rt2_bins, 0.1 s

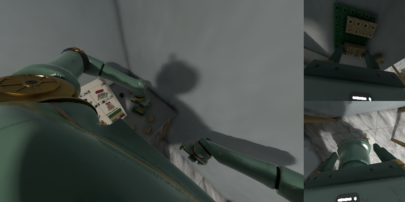R 320 -71 725, 0 0 -100, 0 -100 0, 110. L 339 345 789, -8 -2 -100, 22 -98 0, 62. Base. Head 40 54. Camera 106 46 1405, 45 37 -81, 64 -77 0

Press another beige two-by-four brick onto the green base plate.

0 128 128 128 128 128 128 0 128 128 126 128 128 128 134 128 128 128 128 128
